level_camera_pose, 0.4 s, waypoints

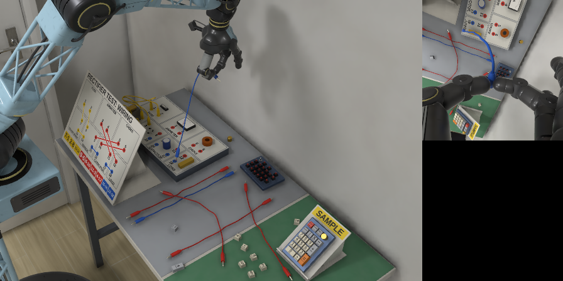R 16 952 1424, -7 99 7, 59 -2 81, 3, tips 0 -16 158, 30 94 176, 0 11 162, -30 94 176. Base. Camera 1358, 0 65 76, 100 -1 0
R504738606493599507559498581003t500500500i500500500m500500500r500500500 B500500500

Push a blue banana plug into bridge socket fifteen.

R504738606493599507559498581000t500510493m500486492
